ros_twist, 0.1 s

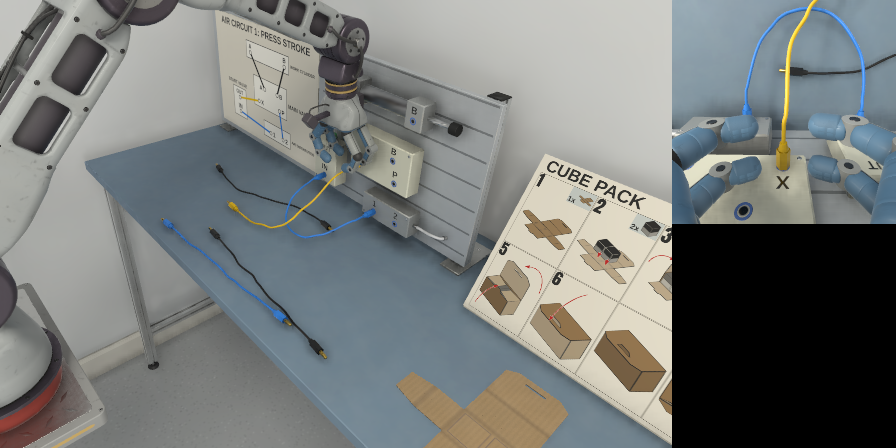R 968 7 158, 9 -1 -100, -3 100 -1, 35, tips 18 -25 131, 18 26 131, -18 26 131, -18 -26 131. Base. Camera 333 -640 635, 57 59 -57, 74 -67 5

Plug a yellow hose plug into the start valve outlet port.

twist: {linear: {x: -0.144, y: 0.023, z: 0.025}, angular: {x: -0.05, y: -0.79, z: 0.57}}
gripper: {position: 0.034}
thumb: {thumb_x: 0.000, thumb_y: 0.000, thumb_z: 0.000}
index: {index_x: 0.000, index_y: 0.000, index_z: 0.000}
middle: {middle_x: 0.000, middle_y: 0.000, middle_z: 0.000}
ring: {ring_x: 0.000, ring_y: 0.000, ring_z: 0.000}
cmd_vel: {linear: {x: 0.000, y: 0.000}, angular: {z: 0.00}}
